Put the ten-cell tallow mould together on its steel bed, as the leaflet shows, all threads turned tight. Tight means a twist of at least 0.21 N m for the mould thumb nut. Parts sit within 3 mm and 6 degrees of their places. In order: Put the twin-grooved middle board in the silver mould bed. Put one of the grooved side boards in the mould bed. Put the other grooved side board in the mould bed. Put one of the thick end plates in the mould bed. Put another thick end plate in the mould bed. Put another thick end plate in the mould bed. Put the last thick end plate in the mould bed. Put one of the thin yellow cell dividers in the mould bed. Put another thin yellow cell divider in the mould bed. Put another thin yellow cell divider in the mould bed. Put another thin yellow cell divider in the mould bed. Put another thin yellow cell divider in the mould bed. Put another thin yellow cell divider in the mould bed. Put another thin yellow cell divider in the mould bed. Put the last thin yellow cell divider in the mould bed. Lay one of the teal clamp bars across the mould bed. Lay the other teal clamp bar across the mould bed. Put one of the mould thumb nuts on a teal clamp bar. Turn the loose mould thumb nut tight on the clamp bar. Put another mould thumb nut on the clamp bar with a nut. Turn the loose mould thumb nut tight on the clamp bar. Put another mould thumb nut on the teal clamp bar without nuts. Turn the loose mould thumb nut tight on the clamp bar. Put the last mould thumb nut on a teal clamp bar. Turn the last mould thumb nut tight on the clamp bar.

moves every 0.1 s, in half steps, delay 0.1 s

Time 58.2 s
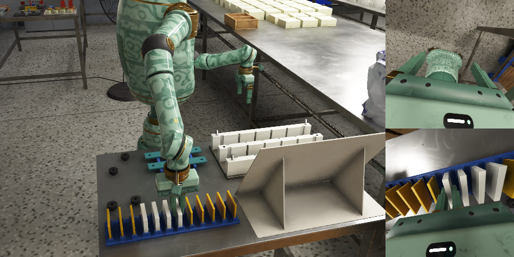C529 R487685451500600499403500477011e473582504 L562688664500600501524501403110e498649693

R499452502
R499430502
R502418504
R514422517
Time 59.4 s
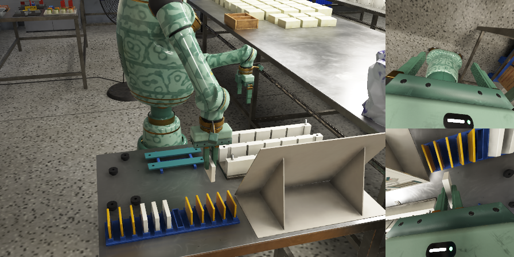C529 R513662477500600498403500477011e481550508 L562688664500600501524501403110e498649693

R597500574
R601498570
R600498567
R603500564
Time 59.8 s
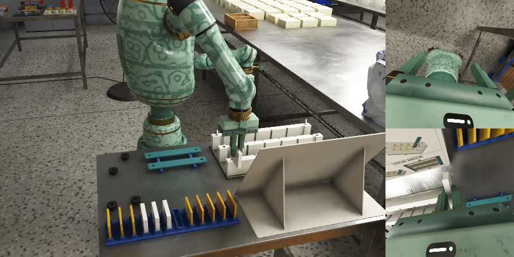C529 R535662493500600499403500477011e494549508 L562688664500600501524501403110e498649693

R606500561
R605498558e543554489
R607498559
R607498559
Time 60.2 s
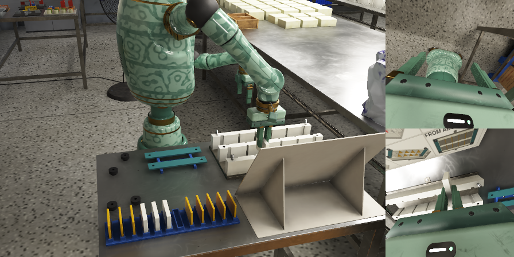C529 R558662507500600499403499477011e505558507 L562689664500600501524501403110e498649693

R606500561
R607498559
R607498557e553656527
R607500559e577630552
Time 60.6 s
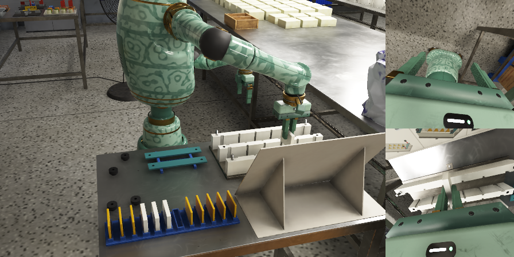C529 R582662520500600499403499477011e515583506 L562688664500600501524501403110e498649693

R607498562
R597496559
R584498550
R565510537
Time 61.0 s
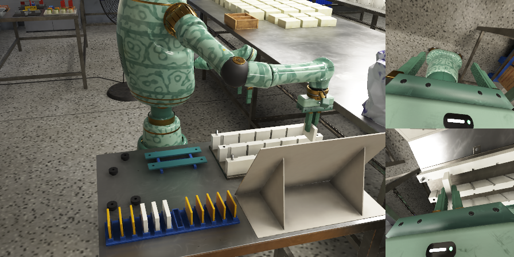C529 R604662533499600500402499478011e533604519 L563689664500600501524501403110e498649693

R549524526e542508543
R528530513500498497500
R510526503
R501514498
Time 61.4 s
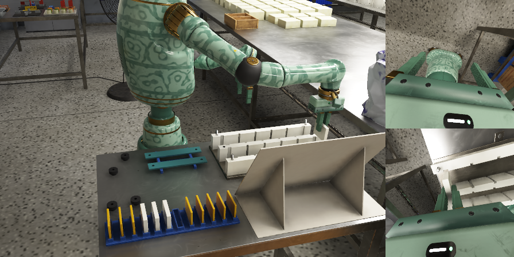C529 R615667539500600500403500478011e543607530 L563689664500600501524501403110e498649693

hold
hold
hold
hold
R498506499
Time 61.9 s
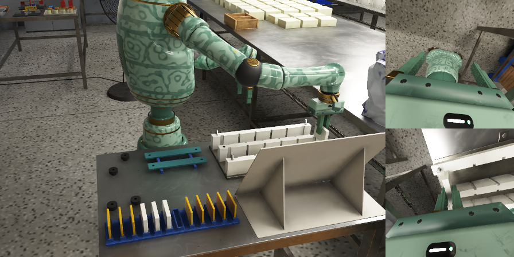C529 R615669539500600499403500477011e543608530 L562689664500600501524501403110e498649693

R498512499
R498514499e502498501
R498512499498500499500e504494498
R498506499
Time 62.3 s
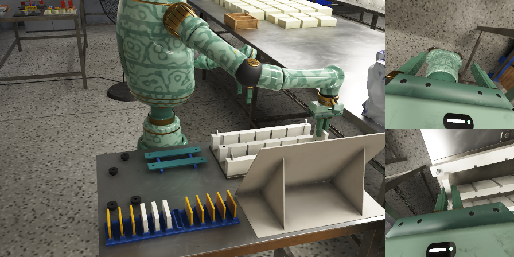C529 R615672539500600499403500477011e543608531 L562688664500600501524501403110e498649693

R500502500
hold
hold
R500518500
R500536500
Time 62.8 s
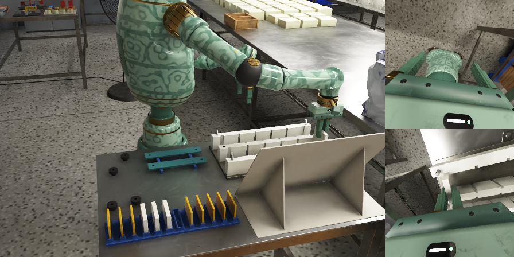C529 R615672539501600499403500477011e543608530 L562689664500600501524501403110e498649693

R500544500
R499542502
R498532499
R498522499
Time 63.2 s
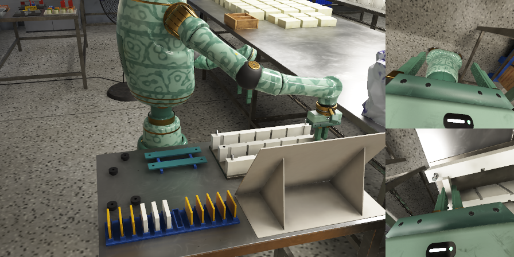C529 R615682539501600499403501477011e544612533 L562689664500600501524501403110e498649693

hold
R499502502499498502510
R500502500499498502509
R500502500500500500500
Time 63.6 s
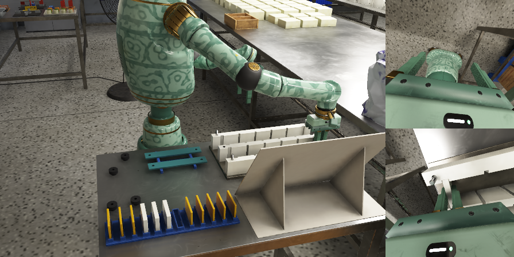C529 R615684539500600499403500477016e545613535 L562688664500600501524501403110e498649693

hold
R497494500
R497472500
R498450499
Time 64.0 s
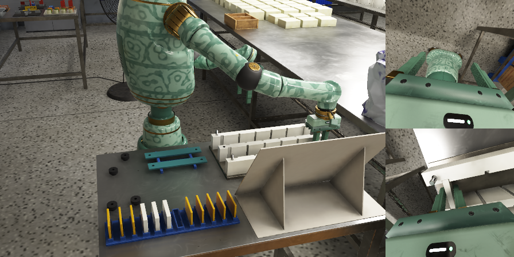C529 R615684539500600499403500477020e544613535 L562689664500600501524501403110e498649693

R488432492
R469430487
R437452470
R408482454
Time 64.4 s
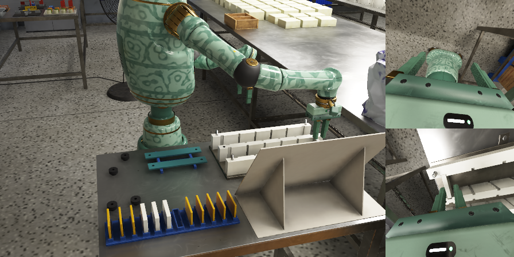C529 R612671537501600498403500477020e541607527 L562689664499600501524501403110e498649693

R390496444
R383500443
R383498443
R385498444
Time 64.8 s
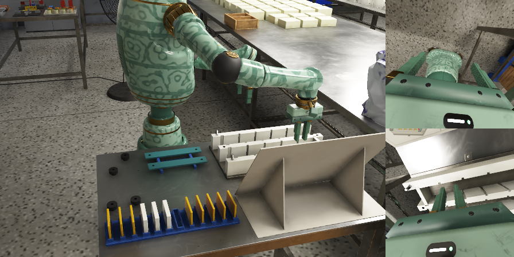C529 R590669526501600498403501476020e521595510 L562689664499600501524501403110e498649693

R383498443
R385498441
R386496437502502501500e456406505
R388498434
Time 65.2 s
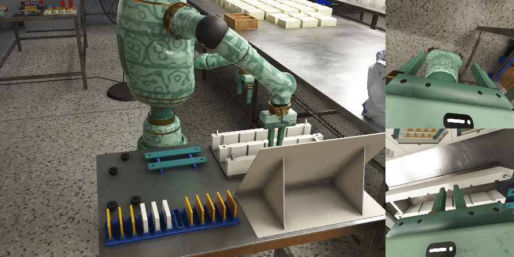C529 R565669513501600498403500476020e510567506 L562689664499600501524501403110e498649693

R390500432
R392498429
R393498428
R395498426
